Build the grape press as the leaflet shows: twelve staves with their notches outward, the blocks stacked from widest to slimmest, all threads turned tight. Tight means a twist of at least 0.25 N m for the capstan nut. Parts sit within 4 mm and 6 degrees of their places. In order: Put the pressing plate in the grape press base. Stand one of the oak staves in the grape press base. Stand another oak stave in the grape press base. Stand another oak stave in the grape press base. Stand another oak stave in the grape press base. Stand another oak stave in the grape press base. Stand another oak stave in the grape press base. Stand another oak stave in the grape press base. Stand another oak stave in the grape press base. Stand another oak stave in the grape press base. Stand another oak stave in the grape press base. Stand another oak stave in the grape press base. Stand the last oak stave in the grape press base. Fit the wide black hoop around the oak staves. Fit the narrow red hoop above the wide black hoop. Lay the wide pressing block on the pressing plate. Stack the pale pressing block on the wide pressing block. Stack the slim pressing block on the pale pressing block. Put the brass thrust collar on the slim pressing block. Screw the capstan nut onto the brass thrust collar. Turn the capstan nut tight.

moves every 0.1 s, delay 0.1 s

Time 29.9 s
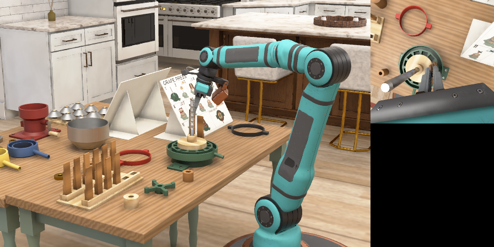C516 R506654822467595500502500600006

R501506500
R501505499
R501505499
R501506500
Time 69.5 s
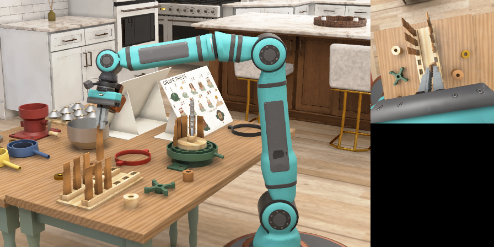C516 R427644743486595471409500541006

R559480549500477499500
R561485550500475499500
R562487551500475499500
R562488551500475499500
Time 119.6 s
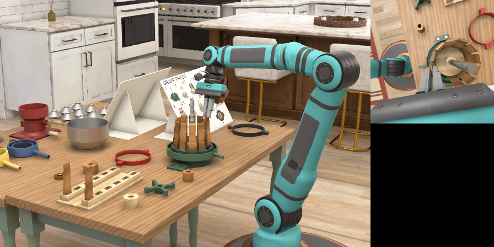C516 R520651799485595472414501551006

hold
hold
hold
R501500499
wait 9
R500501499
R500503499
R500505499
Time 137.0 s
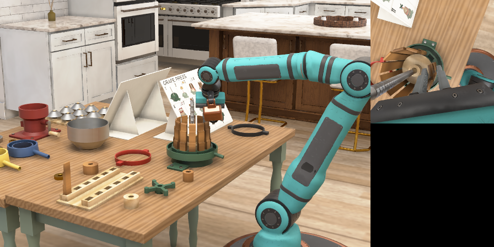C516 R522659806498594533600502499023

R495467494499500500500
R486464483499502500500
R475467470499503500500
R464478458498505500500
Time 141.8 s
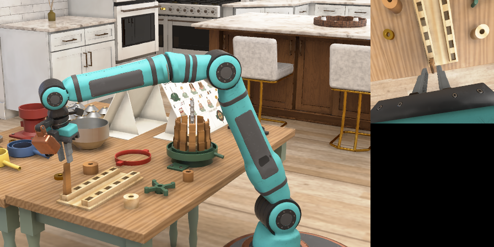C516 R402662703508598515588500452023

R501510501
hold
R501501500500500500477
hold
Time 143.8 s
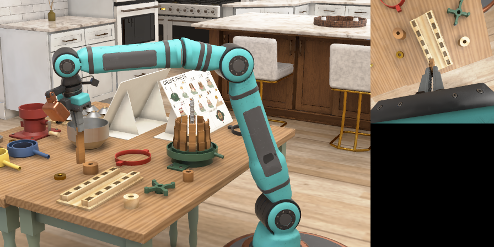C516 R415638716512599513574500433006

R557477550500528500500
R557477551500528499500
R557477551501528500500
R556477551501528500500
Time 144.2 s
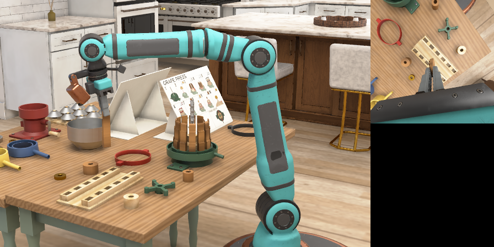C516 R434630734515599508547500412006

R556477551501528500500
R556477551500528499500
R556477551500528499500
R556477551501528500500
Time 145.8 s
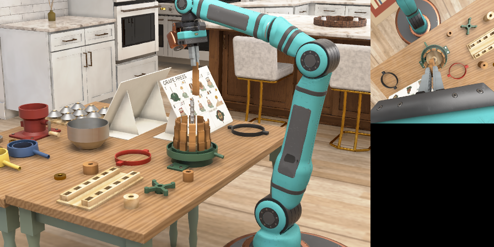C516 R511602805510598486422499437006

R523553521501511499500
R511567510
R504574504501502500500
R501572501
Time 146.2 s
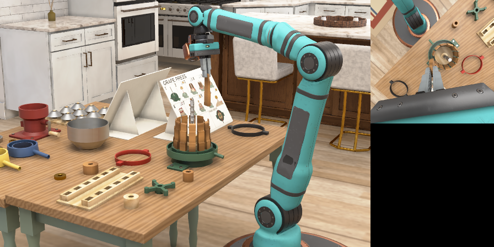C516 R520622814509598484413500451006

R501566500
R501555500
R501544500
R501530499
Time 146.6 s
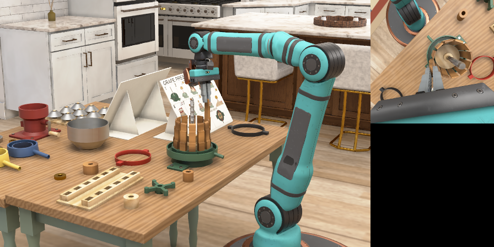C516 R520645814509598484413500452006

R501520499
hold
R501504500
hold
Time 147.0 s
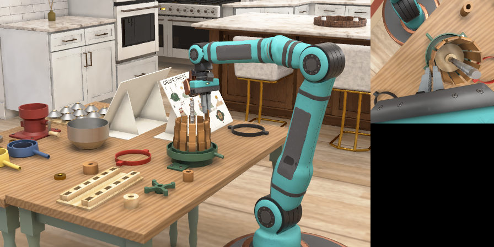C516 R520652814509598485413500452006

hold
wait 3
R500499499
R500499498
hold
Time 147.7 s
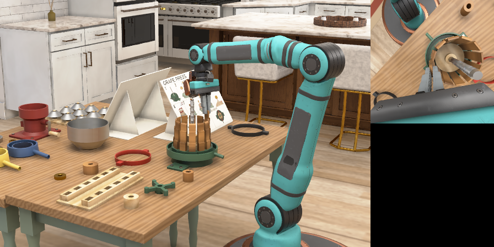C516 R520652814509598485413500452006

hold
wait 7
R501501500
R500504500
R500506500
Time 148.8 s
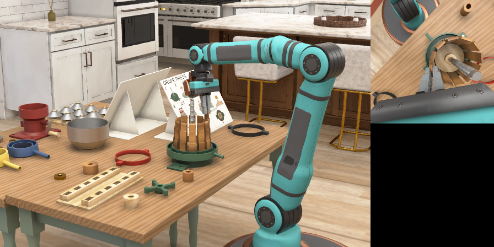C516 R520653814509598485413500452006

R500506500
R501505500
R501505499
R501506499
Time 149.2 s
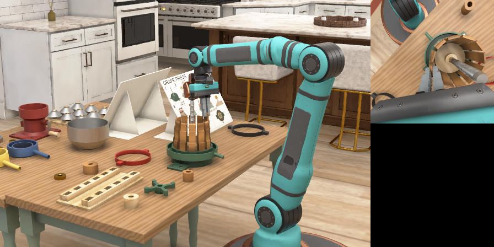C516 R520655814508598485413500452006

R501506500
R502506500500500501500
R502506500
R502506500500500501500
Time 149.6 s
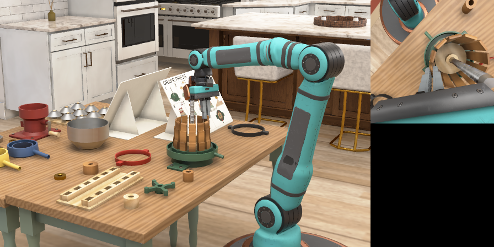C516 R520658814508598484413499452006

R501506500
R501505500
R501502500500500500500
hold
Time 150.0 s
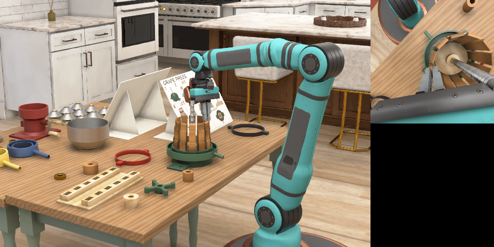C516 R520659814507598484413499452006

hold
R501500499500500500517
hold
hold
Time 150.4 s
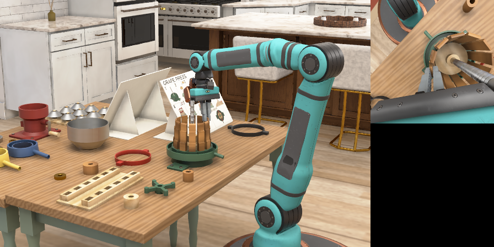C516 R520660814507598484413499452023

hold
R501495500
R501489500
R502477500
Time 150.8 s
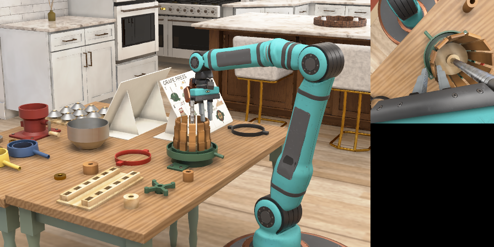C516 R520658815507598484413499452023

R503464501500502500500
R507456506499507500500
R513457513499514500500
R522468522498523499500
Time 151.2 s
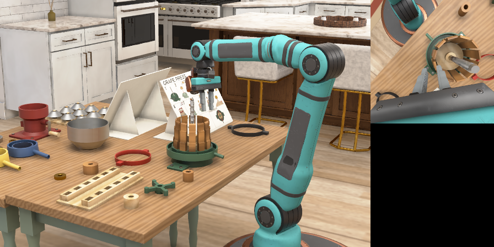C516 R522647816506598483410498456023

R531483530497532499500
R538500537497539499500
R542513542497543499500
R544520545497546499500
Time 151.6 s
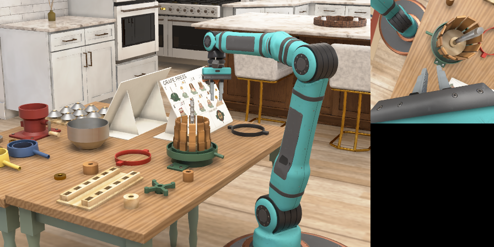C516 R532642827499598479400498494023

R545524547497547499500
R545525548497547499500
R545526547497547500500
R545525548498548501515
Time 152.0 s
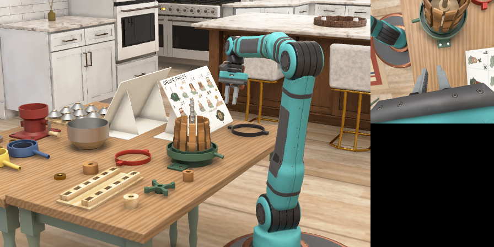C516 R547650844487597478413499549023

R545525548498548501500
R545525549499548501500
R546526549499547501500
R546526550499547502500
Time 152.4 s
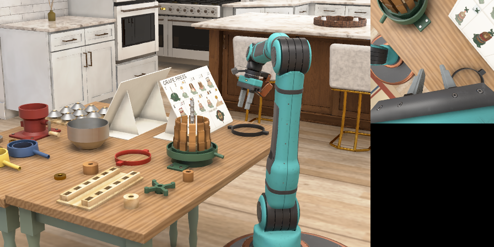C516 R565660863473596488461500592038

R546526550500547502500
R545525548500546502500
R543524545501544501500
R539527540501539501500
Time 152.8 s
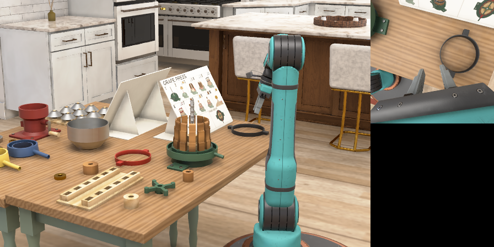C516 R579668879468595502510501600038

R533532535502533501500
R525536526502525501500
R517536517501517500500
R509531508501510500500
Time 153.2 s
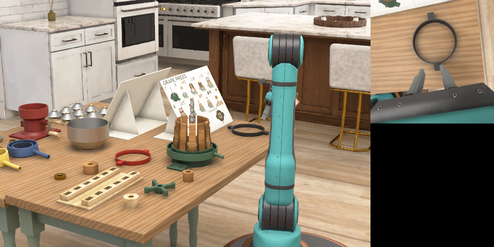C516 R590679891469594515546501589038

R504523503
R502513500
hold
hold
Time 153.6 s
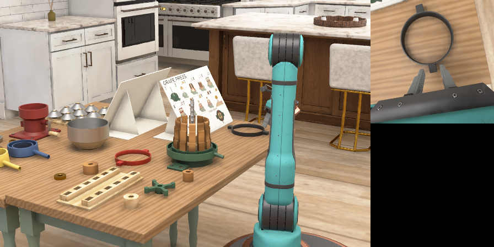C516 R591687892470594517551500586038

hold
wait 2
R500505498
R500511498
R500518498
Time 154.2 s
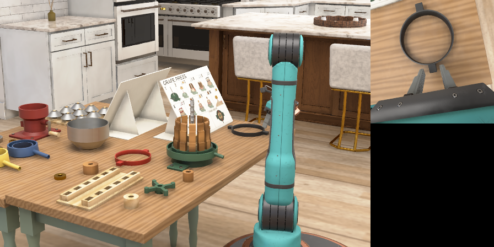C516 R591688892471594518551500586038

R500520498
R500517498500501499500
R500513498
R501506499
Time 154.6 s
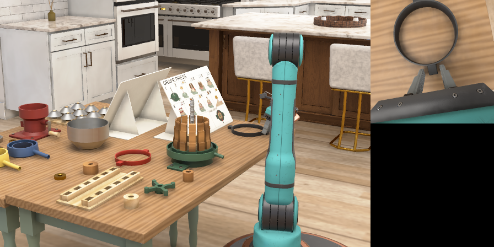C516 R591695892471594518552500586038

R501502499500500500462
hold
hold
hold
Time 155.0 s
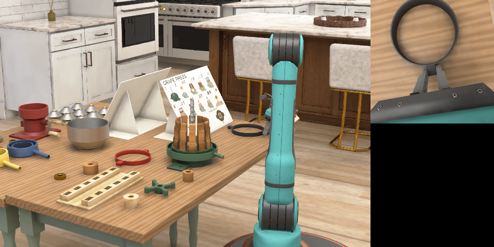C516 R591696892471594518552500585021

R500498499
R500491499
R500482499
R498463498501498501500
R496447496501496501500
R490434491501491501500
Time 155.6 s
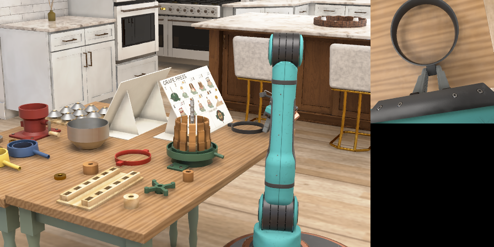C516 R591689892471594517551500586021

R483429487500486501500
R474430481500479501500
R466433476500474501500
R459439470500467501500
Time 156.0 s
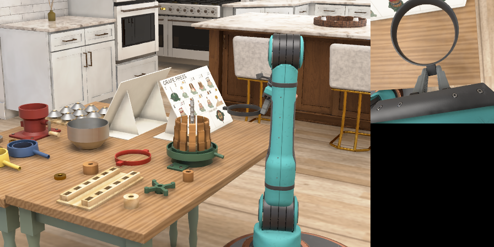C516 R585668888469594513537500593021

R453444466500463502500
R449451463500458502500
R447455460500456502500
R445460458499454501500
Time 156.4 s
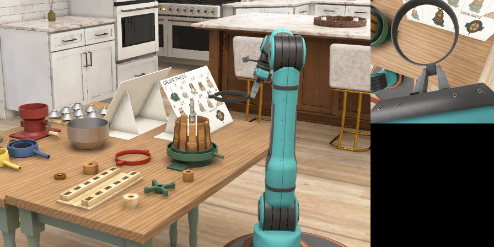C516 R570648877467594499495500600021

R444464457499452501500
R443469457499451501500
R443473457499451502500
R444479457498451502500
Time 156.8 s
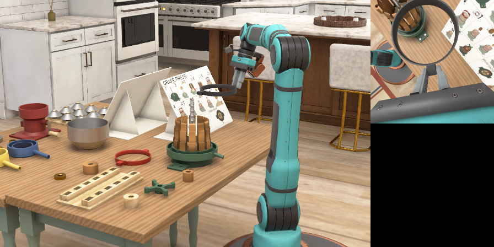C516 R548634860476595478434500575021

R444483457498451502500
R444490458498451501500
R444495458498451501500
R445501459498451501500
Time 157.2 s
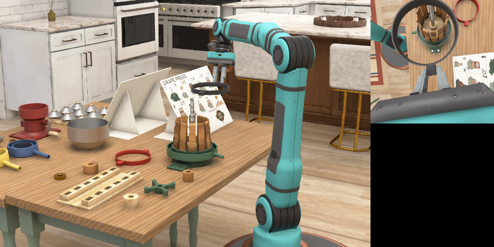C516 R528629846493594467403501525021

R445506460498451501500
R445510461498451501500
R445514461498452501500
R447515463498454500500
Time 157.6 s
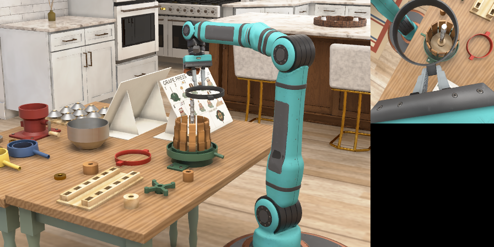C516 R511631834511594467404501472021

R451517466499458500500
R457522471499463500500
R464528476499469500500
R475533483499478500500
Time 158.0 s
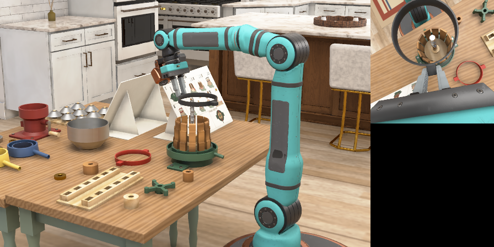C516 R494637822527594477432501427021

R485534489499487500500
R493527495499494500500
R498519498
R500509499
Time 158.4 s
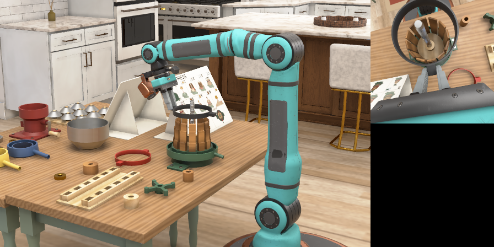C516 R487650817531593483449501414021

hold
hold
hold
hold
R501503501499500500500
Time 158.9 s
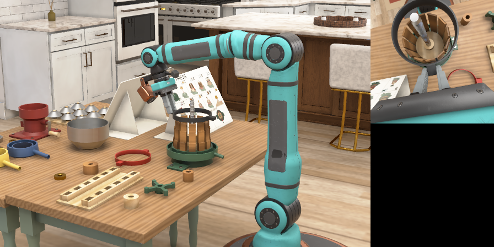C516 R486652817531594482449501414021

R501508501
R501513501
R501515500
R501516500
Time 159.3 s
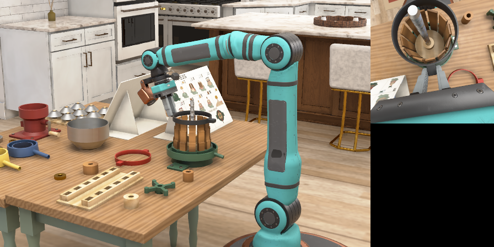C516 R486655818530594482449500414021

R501515500
R501512500
R501510499
R501509499
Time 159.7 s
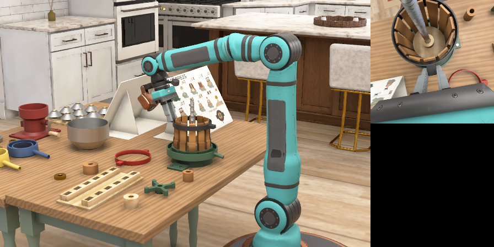C516 R487661818530594482449500414021

R501510499
R500513499
R500515499
R501517499
